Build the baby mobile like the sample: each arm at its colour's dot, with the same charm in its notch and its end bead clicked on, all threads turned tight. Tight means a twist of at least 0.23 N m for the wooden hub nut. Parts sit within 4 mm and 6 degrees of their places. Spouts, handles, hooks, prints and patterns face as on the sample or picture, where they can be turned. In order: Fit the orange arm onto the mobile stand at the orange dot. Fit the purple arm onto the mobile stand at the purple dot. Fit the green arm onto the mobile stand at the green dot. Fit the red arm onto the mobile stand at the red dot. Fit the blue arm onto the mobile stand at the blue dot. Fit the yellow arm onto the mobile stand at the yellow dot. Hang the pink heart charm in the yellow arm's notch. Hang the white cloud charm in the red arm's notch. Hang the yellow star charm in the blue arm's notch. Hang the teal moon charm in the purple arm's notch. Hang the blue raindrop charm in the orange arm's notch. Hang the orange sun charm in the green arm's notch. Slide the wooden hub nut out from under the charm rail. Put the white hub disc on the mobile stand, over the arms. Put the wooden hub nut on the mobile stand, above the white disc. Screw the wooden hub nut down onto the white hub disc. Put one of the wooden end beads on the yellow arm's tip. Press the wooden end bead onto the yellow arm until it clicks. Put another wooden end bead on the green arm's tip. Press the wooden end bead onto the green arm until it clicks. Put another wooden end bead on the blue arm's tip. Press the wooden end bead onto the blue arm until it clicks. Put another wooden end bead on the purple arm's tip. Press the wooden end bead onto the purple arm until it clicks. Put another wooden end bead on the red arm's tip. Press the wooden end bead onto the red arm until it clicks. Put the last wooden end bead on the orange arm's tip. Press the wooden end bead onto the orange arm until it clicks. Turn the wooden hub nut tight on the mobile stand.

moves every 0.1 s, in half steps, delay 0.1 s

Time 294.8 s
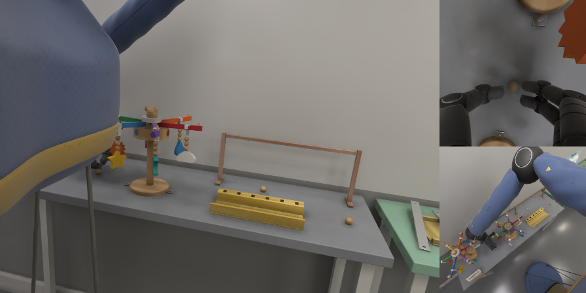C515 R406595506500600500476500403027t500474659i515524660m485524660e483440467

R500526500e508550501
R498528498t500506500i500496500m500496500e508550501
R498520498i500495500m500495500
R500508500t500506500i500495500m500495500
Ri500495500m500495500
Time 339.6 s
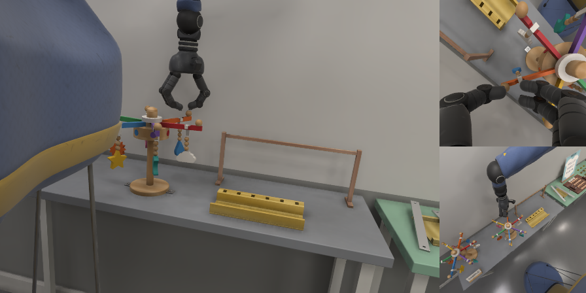C515 R473542507500600501412501453022t500477659i515522660m485521660e547409440

R496516496498492500500
R498520498
R496524498
R496528498
R496530496t500497504
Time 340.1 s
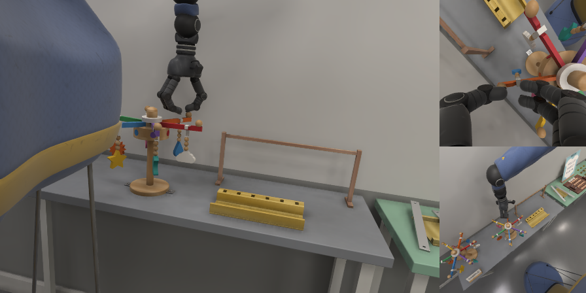C515 R472544507501600501417501444019t500480655i515522660m485521660e545409442

R496532496t500495506
R498528496498500502500t500493508
Rt500492510
R499518494t500490511
R497508494t500489512
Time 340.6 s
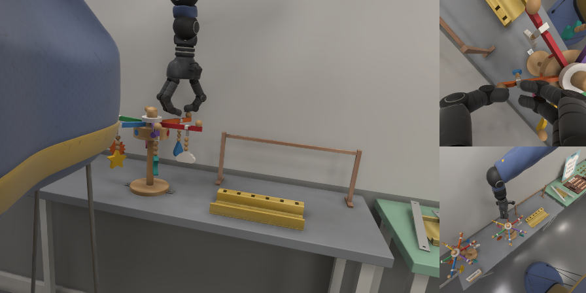C515 R472546507502600502417502444016t500483651i515522660m485521660e544410443

R499496494t500487513
R500486496t500487513
R502480498t500487511e507490493
R502478498t500488507
R498480498
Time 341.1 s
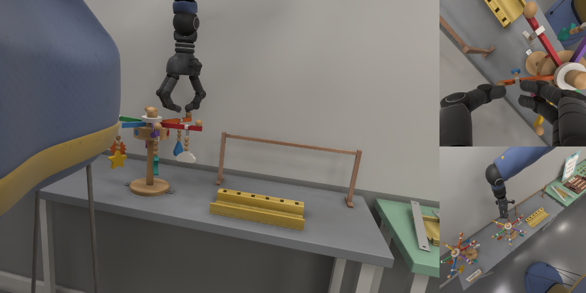C515 R472542507501600501417501443025t500473664i515522660m485521660e545407441

R498482498t500496500
R496484498t500504496
R496488498t500508494
Rt500508494
R498496498
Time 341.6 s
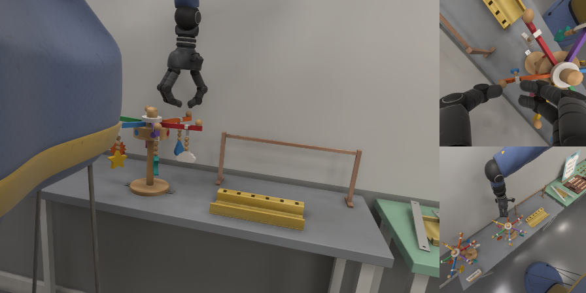C515 R472539507500600500417500444027t500472663i515522660m485521660e545406440

Rt500503498
hold
hold
hold
hold
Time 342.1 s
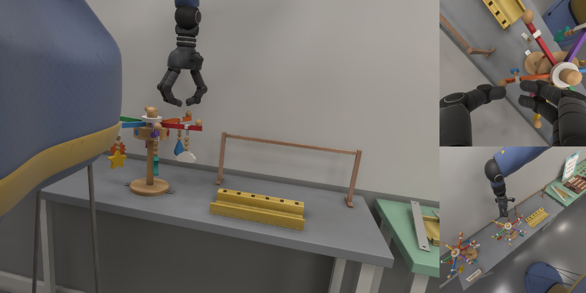C515 R472538507500600500417500444022t500477659i515522660m485521660e546406440

hold
R489490489t500493500i500507500m500507500
R478480476
R462470457
R445470439
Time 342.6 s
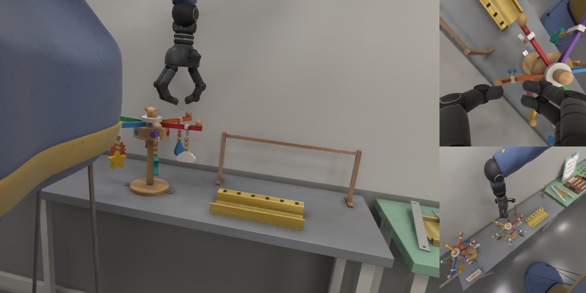C515 R468535502500600500417500444034t500471659i515528660m485527660e546404439

R432480428
R430492426e482498504
R443508439e481506508
R460518456e487514511
R478518478
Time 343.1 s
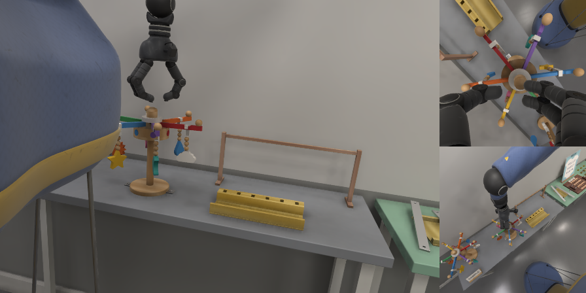C515 R453535486501600501417501444036t500470659i515528660m485528660e541403441

R491516491
R496508498
R496504498
hold
hold
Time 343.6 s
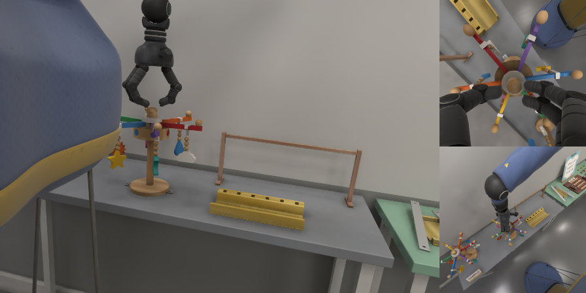C515 R453537485500600500417500444036t500470659i515528660m485528660e541405442

R498498498
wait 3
R498502498
R498506498
R498514498
R498518498
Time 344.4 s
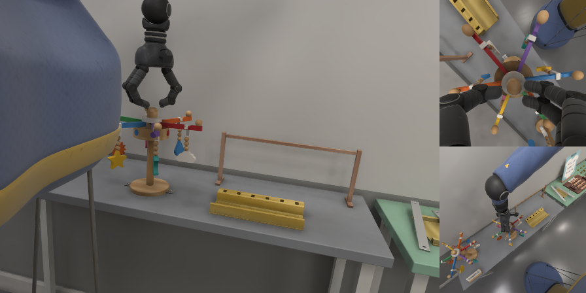C515 R453539485500600500417500444036t500470659i515528660m485528660e541406442

R498522498
R498520498
R498514498
R498508498
hold
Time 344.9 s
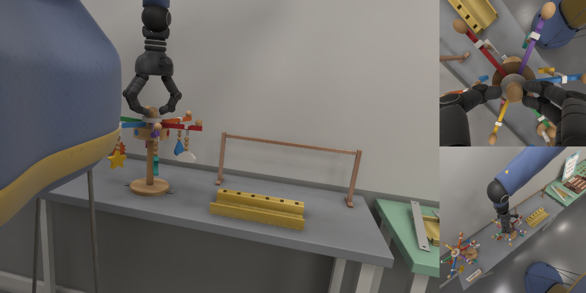C515 R453544485500600500417500444036t500470659i515528660m485528660e541409444

R498500498
Rt500506500i500495500m500496500
Rt500507500m500495500
Ri500495500m500495500
Ri500495500m500495500
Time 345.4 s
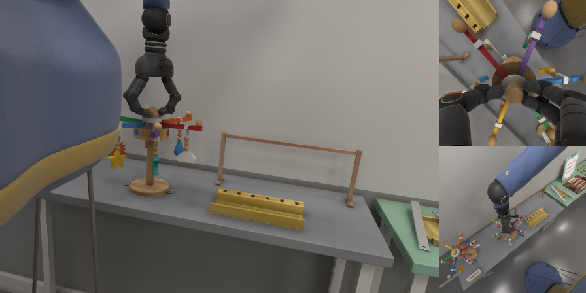C515 R453544485500600500417500444026t500475659i515524660m485525660e541410444

Rt500502500i500495500m500499500
Ri500495500
Rt500501498i500497498m500497498
Rt500508495i500492496m500491496
Rt500511493i500489494m500488495
Rt500512494i500489494m500488495
